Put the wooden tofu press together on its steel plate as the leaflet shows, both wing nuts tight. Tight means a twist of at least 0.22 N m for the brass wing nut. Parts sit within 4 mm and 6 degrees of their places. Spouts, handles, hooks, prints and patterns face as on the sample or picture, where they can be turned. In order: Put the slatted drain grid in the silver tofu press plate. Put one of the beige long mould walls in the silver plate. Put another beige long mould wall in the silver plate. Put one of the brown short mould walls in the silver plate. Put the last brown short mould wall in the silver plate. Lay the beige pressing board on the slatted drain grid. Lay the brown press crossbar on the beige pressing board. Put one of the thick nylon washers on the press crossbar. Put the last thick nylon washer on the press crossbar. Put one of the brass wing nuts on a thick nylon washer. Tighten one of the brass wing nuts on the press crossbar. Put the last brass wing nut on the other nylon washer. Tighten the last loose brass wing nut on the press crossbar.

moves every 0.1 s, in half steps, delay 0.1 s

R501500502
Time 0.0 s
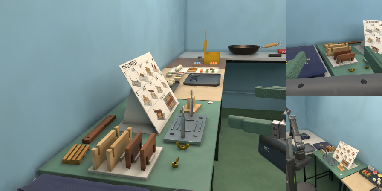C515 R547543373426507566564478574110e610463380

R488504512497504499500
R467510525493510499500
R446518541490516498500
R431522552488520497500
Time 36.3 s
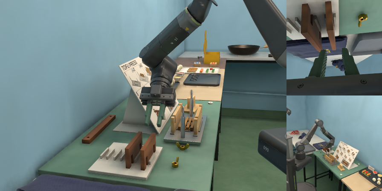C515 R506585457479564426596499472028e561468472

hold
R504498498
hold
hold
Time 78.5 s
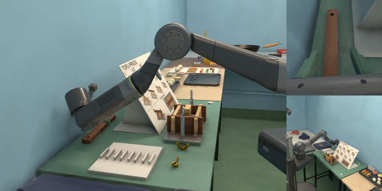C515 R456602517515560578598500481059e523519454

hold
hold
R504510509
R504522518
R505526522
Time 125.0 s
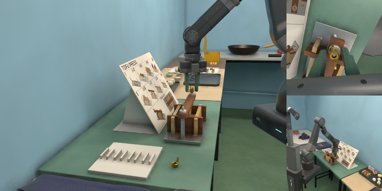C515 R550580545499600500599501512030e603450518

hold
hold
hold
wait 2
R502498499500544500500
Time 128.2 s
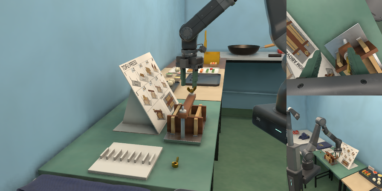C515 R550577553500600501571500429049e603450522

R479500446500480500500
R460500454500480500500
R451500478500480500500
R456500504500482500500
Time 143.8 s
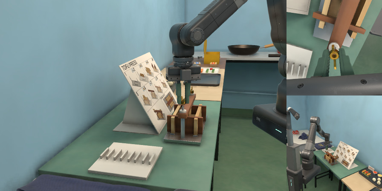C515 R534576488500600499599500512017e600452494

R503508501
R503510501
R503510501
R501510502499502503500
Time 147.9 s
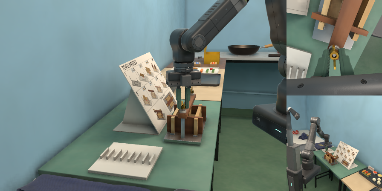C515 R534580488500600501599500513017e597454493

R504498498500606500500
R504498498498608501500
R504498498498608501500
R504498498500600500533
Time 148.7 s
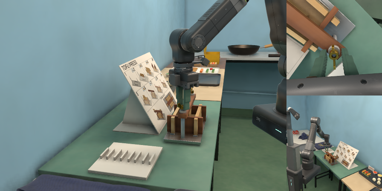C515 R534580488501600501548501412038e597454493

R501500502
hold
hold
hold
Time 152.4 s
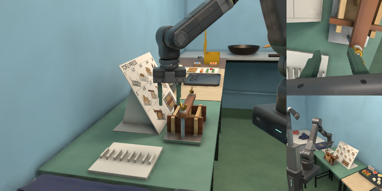C515 R523578492500600500600500498050e591456494

R544498481500480500500
R533500455502480499500
R516500443502480499500
R494500441500480500500
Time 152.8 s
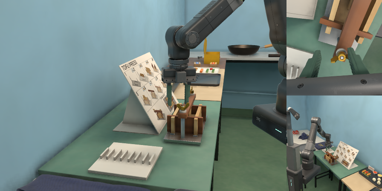C515 R531578489499600501599501513050e597454494

R476498456500482500500
R465498485500482500500
R459498511498480501500
R469500538498480501500
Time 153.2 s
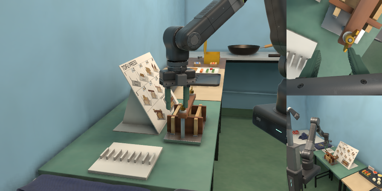C515 R527578480499600502596500527050e594456489

R485500550498480501500
R509500546500480500500
R529498531500482500500
R544498505501482502500
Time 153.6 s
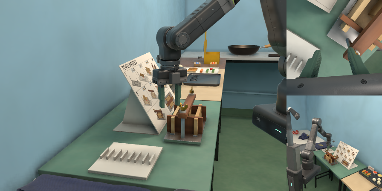C515 R523578489499600500591500542050e592457493

R550498480500480500500
R541500458500480500500
R526500449500482500500
R512500462500488500500
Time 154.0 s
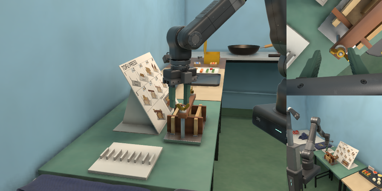C515 R532578486499600500584501554050e597454492

R506500489
R507502525
R510506548
R508512538
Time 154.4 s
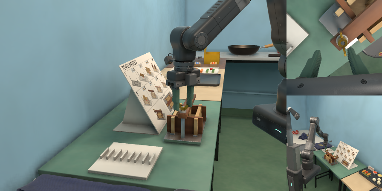C515 R533579483499600500581501559050e598453491

R503512516
R502508504
hold
hold
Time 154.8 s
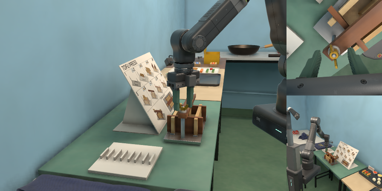C515 R534581488499600500581501559050e597454493

R502498499500500500460
R500498500500500500460
R501498502500500500460
R503500501
hold
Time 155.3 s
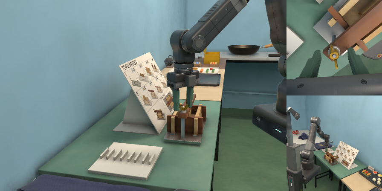C515 R534581488499600500581501559050e597454493

hold
R503498501500500500460
R503498501500500500477
R503498501
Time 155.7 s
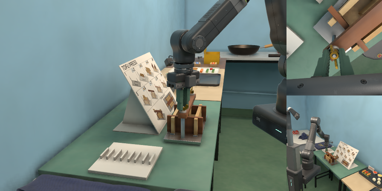C515 R534581488499600500581501559017e597454493

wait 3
R503498501500534500500
R503498501500568500500
R503498501500584500500
R503498501500590500500
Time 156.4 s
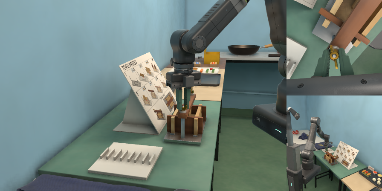C515 R534581488499600501596501530017e597454493

R503498501500590500500
R503498501500588500500
R503498501500580500500
R503498501500570500500
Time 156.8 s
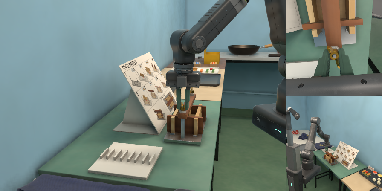C515 R534581488500600501594501465016e597454493

R503498501500558500500
R500498500500550500500
R501498502500540500500
R501498502500528500500
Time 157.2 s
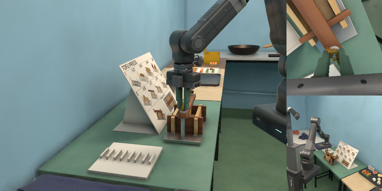C515 R534581488501600501573500431017e596454493

R503498501500518500500
hold
hold
R503498501501504502519
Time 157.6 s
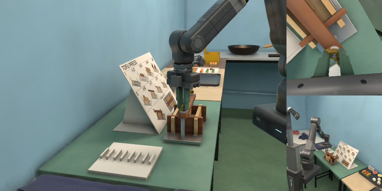C515 R534581488501600501567500425017e596454493

hold
hold
hold
R500496500500502500540
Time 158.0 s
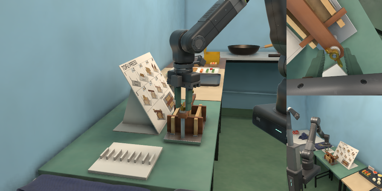C515 R534581488500600501566501425036e596454493

R500486500500500500540
R501472502500500500540
R503454501500500500534
R504444500
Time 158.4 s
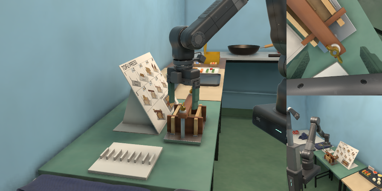C515 R534577488501600501565501424107e598453493

R514438503
R524438505
R532444508
R534454509
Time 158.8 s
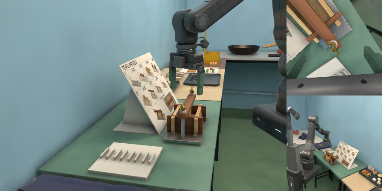C515 R537564489500600501566501424110e608448497

R531470506
R521482504
R512492501
hold
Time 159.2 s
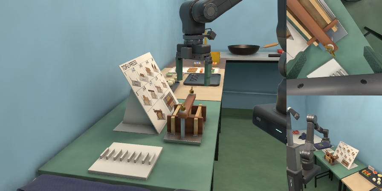C515 R543558490500600501566501424110e616445499

hold
hold
hold
hold
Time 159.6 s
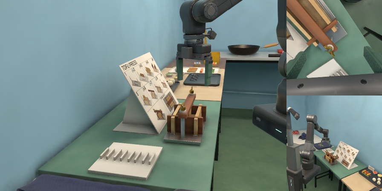C515 R543558490501600501566501424110e617445500

hold
hold
hold
hold
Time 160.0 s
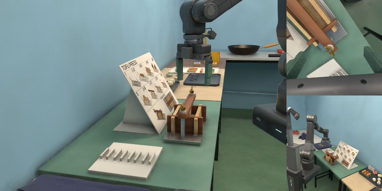C515 R543558490501600501566501424110e617445500

done
